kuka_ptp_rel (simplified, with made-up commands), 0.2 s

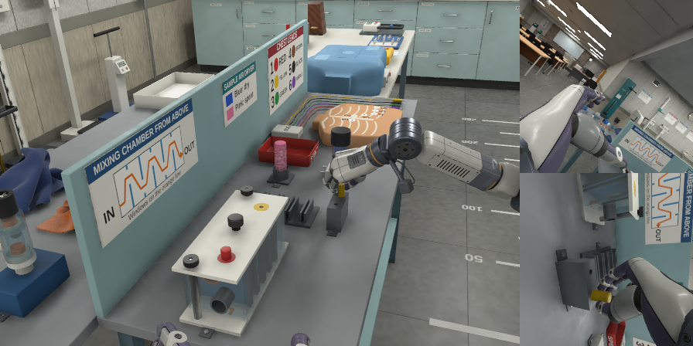R joints -19 44 33 121 33 -68 -28, 435 -554 91, 17 -59 -79, 96 27 0, 14, tips 15 31 125, 24 60 126, 7 59 125, -10 40 64, -21 39 57. L joints 23 22 17 118 72 -56 48, 563 233 368, 35 -94 -3, -90 -32 -31, 96, tips 15 12 123, 21 -106 124, 4 -106 125, -13 -107 122, -28 -104 102. Torso joints 678. Base. Camera 501 525 674, 11 -89 -45, -99 -10 -4

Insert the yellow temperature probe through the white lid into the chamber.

R: PTP_REL {A1 1.09, A2 2.32, A3 1.74, A4 1.30, A5 2.33, A6 -3.42, A7 0.74}
R: GRIP(0.0)
R: SET_middle({middle_x -0.9, middle_y -1.2, middle_z -0.6})
R: SET_ring({ring_x 0.0, ring_y -0.1, ring_z -2.6})
R: SET_little({little_x 0.1, little_y 0.1, little_z -1.3})
L: PTP_REL {A1 -0.04, A2 0.01, A3 0.05, A4 0.03, A5 0.05, A6 -0.01, A7 -0.01}
